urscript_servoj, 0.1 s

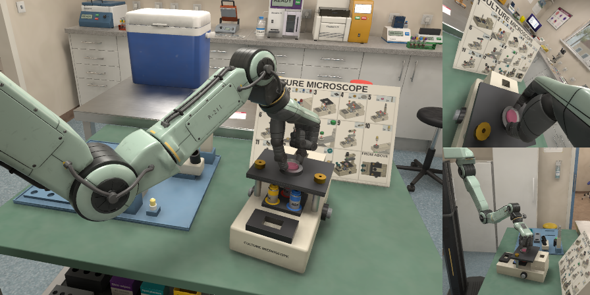R joints 52 30 89 -9 -82 -2, 476 -549 173, -13 -10 -99, 57 -82 1, 18, tips 19 30 149, 20 81 150, 8 54 77, -14 51 69. Torso joints 743. Camera -233 -367 561, 89 -2 -45, -1 -100 3
servoj([0.9100, 0.5280, 1.5619, -0.1621, -1.4378, -0.0355])
rq_move(215)
set_thumb([0.019, 0.030, 0.149])
set_index([0.020, 0.081, 0.150])
set_middle([0.008, 0.054, 0.077])
set_ring([-0.014, 0.051, 0.069])
set_torso([0.743])

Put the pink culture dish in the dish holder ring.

servoj([0.9097, 0.5272, 1.5611, -0.1622, -1.4372, -0.0351])
rq_move(248)
set_thumb([0.020, 0.035, 0.148])
set_index([0.020, 0.076, 0.149])
set_middle([0.008, 0.053, 0.078])
set_ring([-0.014, 0.050, 0.069])
